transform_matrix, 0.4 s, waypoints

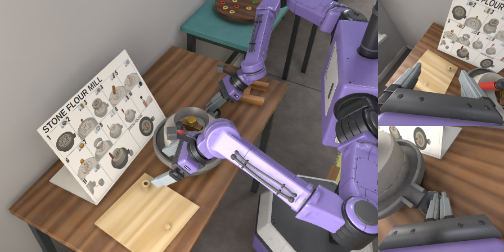R 500 -20 49, 62 31 -72, 39 -92 -6, 6. L 558 418 231, 70 -1 -71, -2 -100 1, 94. Camera 358 1040 1065, 14 -67 -72, -98 -21 0
right matrix: 0.677 0.389 0.624 0.500 0.243 -0.919 0.310 -0.020 0.695 -0.058 -0.717 0.049; gripper: 0.006
left matrix: 0.710 -0.015 0.704 0.558 -0.007 -1.000 -0.015 0.418 0.704 0.006 -0.710 0.231; gripper: 0.094

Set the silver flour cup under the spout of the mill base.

right matrix: 0.677 0.390 0.624 0.499 0.242 -0.919 0.311 -0.011 0.695 -0.060 -0.717 0.045; gripper: 0.005
left matrix: 0.710 -0.015 0.704 0.558 -0.007 -1.000 -0.014 0.417 0.704 0.005 -0.710 0.231
